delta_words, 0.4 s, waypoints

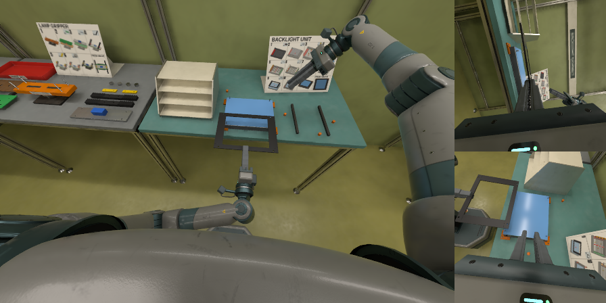R 299 430 651, -59 81 6, 10 0 100, 20. L 78 552 364, 9 0 100, 1 -100 0, 3. Base. Head 6 57. Camera 638, 0 84 54, 100 0 0

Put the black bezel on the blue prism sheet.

R away 1 tipaway 0 L right 32 up 2 away 138 tipnear 2 close 3 E499499
